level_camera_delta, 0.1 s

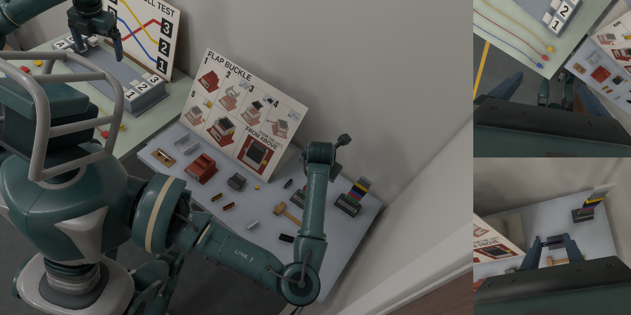R 336 817 584, 32 86 39, 78 -1 -62, 43. L -324 649 834, 0 100 0, 96 0 -28, 110. Base. Camera 1011, 8 80 60, 99 -11 0

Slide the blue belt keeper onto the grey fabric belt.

R500511500500500500495 L500500500 B500500500
